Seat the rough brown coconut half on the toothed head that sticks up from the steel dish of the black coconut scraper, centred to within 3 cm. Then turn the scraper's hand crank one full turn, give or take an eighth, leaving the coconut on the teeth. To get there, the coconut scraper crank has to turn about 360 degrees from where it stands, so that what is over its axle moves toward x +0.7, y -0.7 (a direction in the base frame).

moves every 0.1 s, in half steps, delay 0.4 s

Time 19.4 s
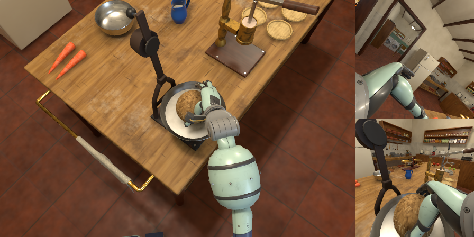C566 R508697354455586523530490595096t515477617i520616618m504616620r488615616e534686240 L295649276553523582582510444096t515512623i521394624m504394625r487393622e297717190

hold
R501496496t499502500i500498501m500499501r500499501
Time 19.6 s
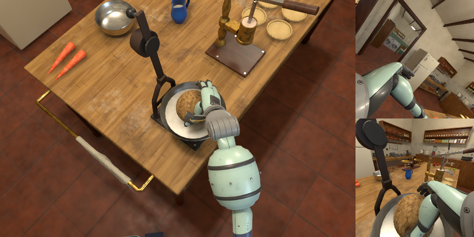C566 R507697354455586523530490595096t516477618i521616618m504616619r488616616e534686240 L295649276553523582582510444096t515512623i521394624m504394625r487393622e297717190

R502480494t499505502i500495503m500496503r500495503
R502460494t500507505i500492505m500492505r500492505
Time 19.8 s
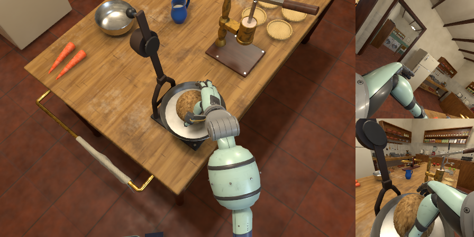C566 R508697354455586523530490595096t516478618i521616618m504616619r488616616e534686240 L295649276553523582582510444096t515512623i521394624m504394625r487393622e297717190

R505434491t500509505i500490505m500490504r500490504
R511420484502502499500t500508504i500489504m500489503r500489502
R529428464508504492500t500508502i500489502m500489501r500489501
